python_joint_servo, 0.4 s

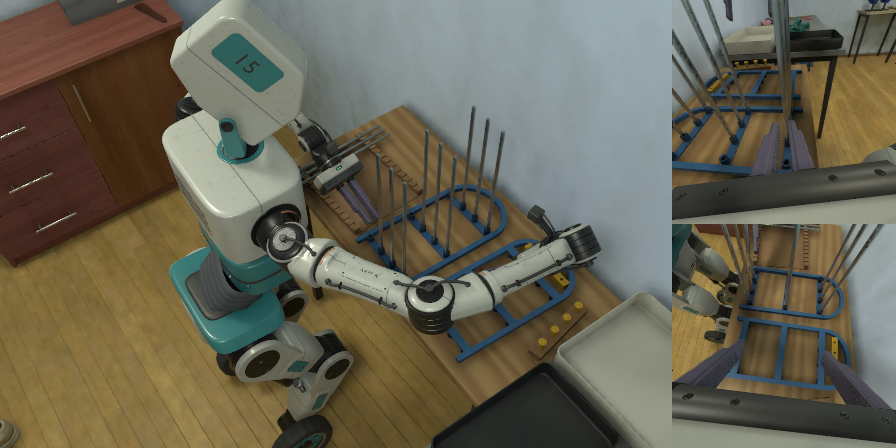R joints 109 68 -107 61 129 -96 -93, 476 -444 958, 2 54 -84, 100 -4 -1, 128. L joints 73 44 -105 124 56 -14 12, 344 -68 835, 11 -87 -48, -99 -15 5, 15. Torso joints 291. Base. Camera -246 -1008 2189, 29 56 -78, 84 -54 -8
right.servo_j([1.902, 1.188, -1.875, 1.059, 2.252, -1.684, -1.618])
right.gripper.move(0.128)
left.servo_j([1.280, 0.767, -1.841, 2.166, 0.978, -0.240, 0.215])
left.gripper.move(0.015)
torso.move(0.291)
base.move(0.000, 0.000, 0.000)

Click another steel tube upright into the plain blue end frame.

right.servo_j([1.904, 1.187, -1.874, 1.059, 2.251, -1.686, -1.617])
left.servo_j([1.338, 0.852, -1.805, 2.256, 1.049, -0.478, 0.424])
torso.move(0.290)
